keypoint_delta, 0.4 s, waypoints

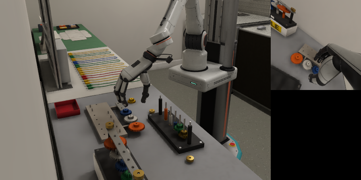R -23 546 1128, -3 100 -1, -93 -3 -35, 64, tips 21 24 177, 30 109 178, 5 110 178, -17 110 173, -39 113 155. Base. Camera 1452, -1 40 92, 100 3 0

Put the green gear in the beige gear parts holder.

R573455441497500499505501502t500501500i500499500m500499500r500500500l500499500 B500500500
